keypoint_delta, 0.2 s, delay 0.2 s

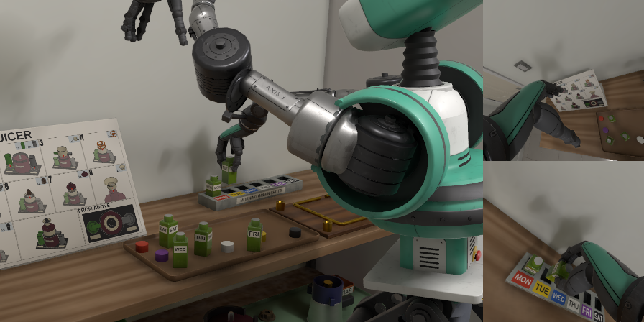R -10 535 1820, 0 100 0, -64 0 77, 26, tips 15 27 124, 24 68 125, 6 68 125, -10 42 56, -22 42 51. L -164 145 1415, 0 100 0, 88 0 -48, 96, tips 15 12 123, 21 -106 124, 4 -106 125, -13 -107 122, -28 -104 102. Base. Camera 637, 1 27 96, 100 -4 0

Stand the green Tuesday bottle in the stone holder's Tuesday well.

R499513503491500511509500488t502520493i499489497m500489496r500501499l500500499 L501499499 B500500500
